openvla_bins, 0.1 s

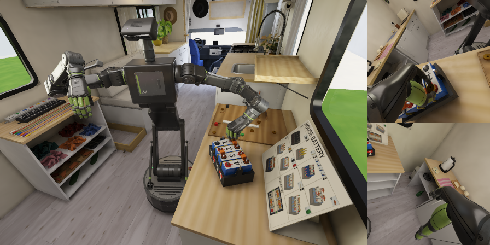R -423 -61 754, 6 83 56, 32 51 -79, 96, tips 15 -12 123, 21 106 124, 4 106 125, -13 107 122, -28 104 102. L 269 83 905, 6 83 55, 98 -14 10, 12, tips 16 -28 124, 16 -65 125, 7 -44 69, -10 -42 62, -21 -40 56. Base. Camera 726, -7 -83 -56

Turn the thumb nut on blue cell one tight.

128 128 128 128 128 128 255 128 128 128 128 128 128 128 128 128 128 128 128 128 128 128 128 128 128 128 128 128 0 126 127 128 128 130 128 128 128 128 128 128 128 128 128 128 128 128 128
